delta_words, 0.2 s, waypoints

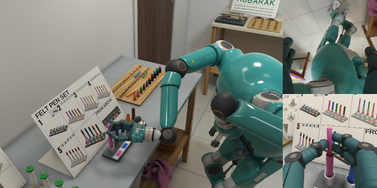R -127 756 852, -98 4 19, 19 -5 98, 4, tips 0 -11 145, 12 10 146, -12 9 147. L 304 678 694, 31 91 28, -68 1 73, 126, tips 0 75 145, 12 -74 147, -12 -74 147. Base. Camera 888, 0 56 83, 100 0 0

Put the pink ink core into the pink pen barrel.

R down 7 close 4t500511495i500491496m500490496 B500500500
